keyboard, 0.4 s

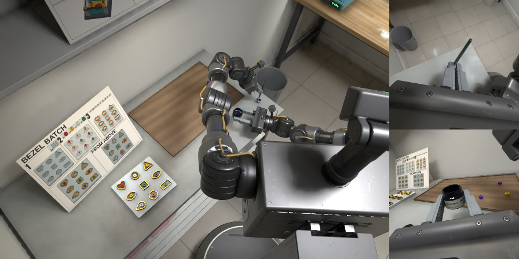R 241 1179 796, -96 0 30, 30 0 96, 42. L 348 1167 928, 64 77 9, 14 1 -99, 5. Base. Camera 1267, 4 86 52, 100 -4 0

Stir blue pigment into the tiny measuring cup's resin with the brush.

R> x9 L> w9 x5
